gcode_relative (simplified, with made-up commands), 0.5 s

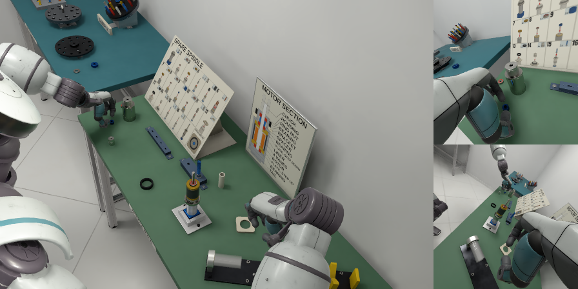R 640 -284 224, 0 2 -100, 4 100 2, 12, tips 24 35 133, 26 81 135, 9 55 93. L 533 517 29, 18 -15 -97, -68 -73 -2, 13, tips 24 -35 133, 26 -82 135, 9 -54 93. Base. Camera 162 -707 1143, 42 57 -70, 84 -54 7

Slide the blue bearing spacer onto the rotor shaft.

T1 G91 G1 X-0.1 Y-1.4 Z-3.0 A0.0 B-0.2 C0.2 S12.6
T2 G91 G1 X0.3 Y-0.7 Z-3.6 A0.0 B0.0 C0.0 S12.8
